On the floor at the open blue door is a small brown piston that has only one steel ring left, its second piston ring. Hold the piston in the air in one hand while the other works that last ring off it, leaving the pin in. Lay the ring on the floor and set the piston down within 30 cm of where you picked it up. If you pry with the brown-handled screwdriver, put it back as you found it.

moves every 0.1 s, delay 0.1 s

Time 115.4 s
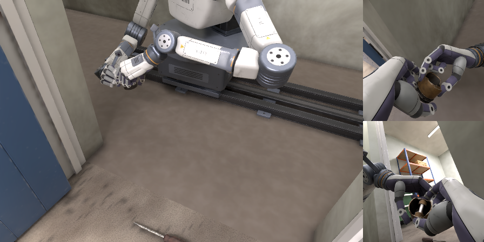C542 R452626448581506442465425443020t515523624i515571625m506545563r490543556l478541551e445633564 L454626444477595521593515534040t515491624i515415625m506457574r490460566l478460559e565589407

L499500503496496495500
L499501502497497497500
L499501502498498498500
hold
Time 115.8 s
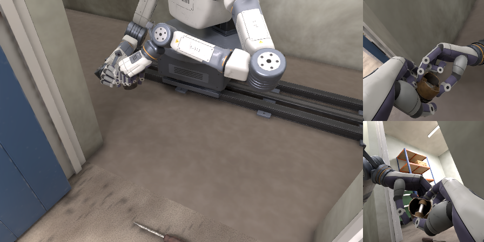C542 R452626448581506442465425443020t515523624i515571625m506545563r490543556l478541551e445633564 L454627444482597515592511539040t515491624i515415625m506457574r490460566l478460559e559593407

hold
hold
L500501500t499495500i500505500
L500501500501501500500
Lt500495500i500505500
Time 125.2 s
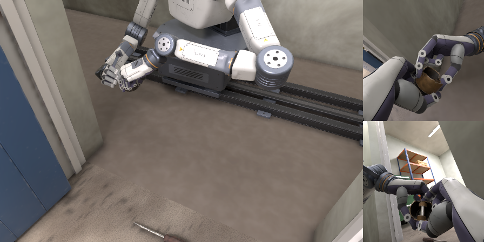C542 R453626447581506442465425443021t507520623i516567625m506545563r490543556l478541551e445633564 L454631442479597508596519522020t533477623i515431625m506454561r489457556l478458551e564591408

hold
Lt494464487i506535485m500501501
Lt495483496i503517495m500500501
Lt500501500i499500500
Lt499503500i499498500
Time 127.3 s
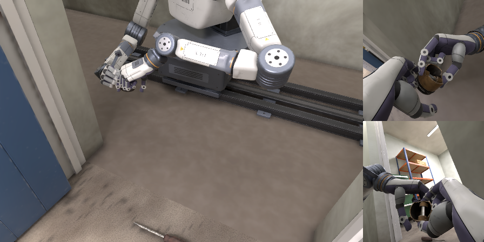C542 R452626448581506442465426443020t504521623i516567625m506545563r490543556l478541551e444633564 L455631441479597508596519522044t515494624i515413625m506457577r490460566l478461560e565590408

L510496485m501500499
L512492482m500500497
Rt514543484 L513490481m500500497
L512489483
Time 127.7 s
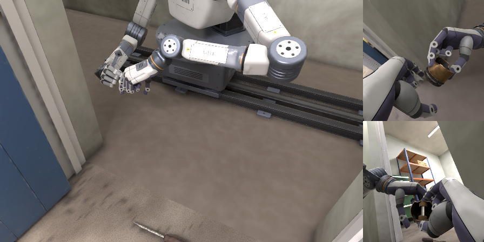C542 R452626448581506442465425443020t504521623i516567625m506545563r490543556l478541551e445633564 L460629434479597508596519522044t515494624i515413625m506456576r490460566l478461560e570584407

L510490486
L507492489
L505494492
L503497495
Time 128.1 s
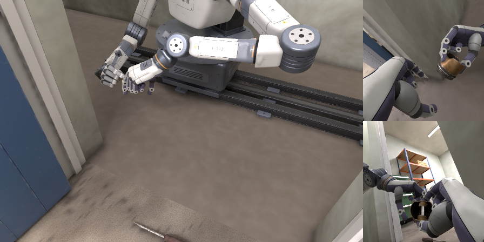C542 R452626448581506442465425443020t506521623i516567625m506545563r490543556l478541551e445633564 L464625429479597508596519522044t515494624i515413625m506456575r490460566l478461560e576576407

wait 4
Lt500503501i500497501
Lt500509501i500490501
Lt500514500i500485499
Lt500514498i500487497
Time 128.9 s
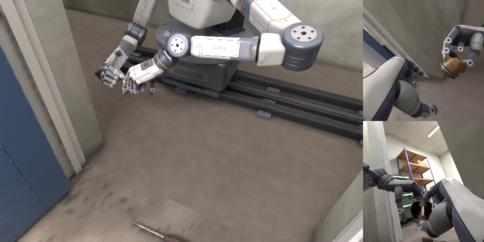C542 R452626448581506442465425443020t506521623i516567625m506545563r490543556l478541551e445633564 L464625428479597508596519522051t515498625i515407626m506456575r490460566l478461560e577575407

hold
hold
hold
hold
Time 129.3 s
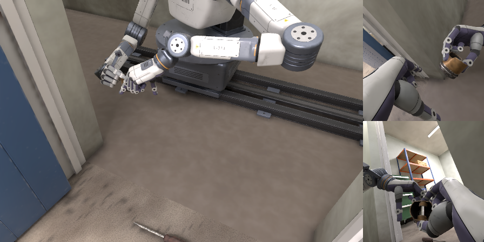C542 R452626448581506442465425443020t506521623i516567625m506545563r490543556l478541551e445633564 L464625428479597508596519522070t515512623i515397625m506456575r490460566l478461560e577575407

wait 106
R500499500 L499499500501503501500t500485501i500511501
R501498501499499501500 L499498501502506503500t500484500i500512501
R501497501498498501500 L498496501504508504500t500487497i500511498
R501497502497498501500 L498494502505510505500t500491492i500509490
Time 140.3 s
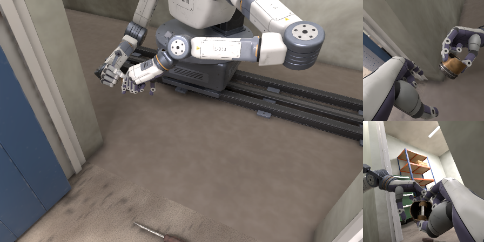C542 R452625448582506443466425444020t506521623i516567625m506545563r490543556l478541551e444633564 L464624428477597511596521517050t515497624i515409626m506456575r490460566l478461560e578574407

R502496502495498501500 L497492502504511506500t501488484i501512482
R503495503494497501500 L498491502503511507500t501489486i501511485
R503493504494496502500 L499489503503511507500t501489490i502510492
R503492505493496502500 L500488504502511506500t501490497i502510499
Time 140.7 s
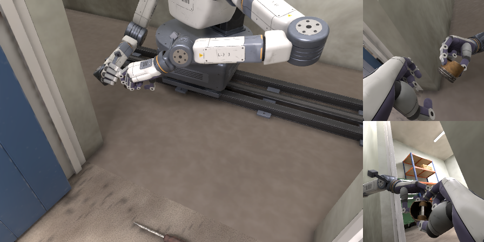C542 R453623449584503445469421448020t506521623i516567625m506545563r490543556l478541551e445632562 L463621429472594520596528504029t516484608i516423608m506456575r490460566l478461560e580571407

R504491504492495502500 L500486505500511506500t501491499i501506500
R504491504492495502500 L500486506500510506500t500495498i500504498m500500498r500500499l501500499
R504490505491495503500 L501484507499510507500t500502500i500504500m500500499r501500500l501500500
R504491505491495503500 L502484508499511506500t500499500i500502499
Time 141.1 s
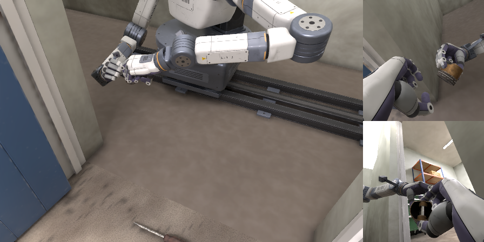C542 R455620451587500451475414455020t506521623i516567625m506545563r490543556l478541551e445632559 L462615432467591525593536490015t517474605i517432607m506456574r490460565l479461559e581569407

R505490505491494503500 L503483509498511506500t500493498i502511496m500500499r500499498l500499498
R505489505490494503500 L503484509498510505500t500498500i500502500m500500501r499500500l500499500
R505489506490494503500 L504484510497510505500t500497499i500503500m500500501
R505490506490494503500 L504484513497511504500t501489497i501508497m500500498r500500498l500500498
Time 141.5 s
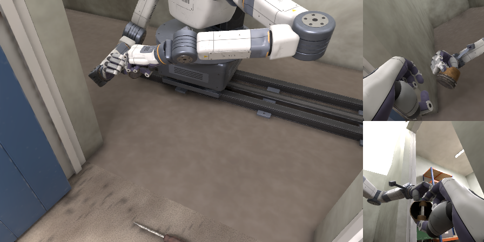C542 R457615454591498458482408466021t506521623i516567625m506545563r490543556l478541551e444630555 L463608435464589528587543475009t517471605i518438606m506457574r490460565l479460559e582567408

R505490505490494503500 L505485515497511504500t500499500i500501500m500499500r500500501l500501500
R505489504490494503500 L505486515497511504500t500503502i499495502m500500501
R505489505490494503500 L505489514497511503500r500500502
R505489505491494503500e495492489 L504489515497511502500i499496502
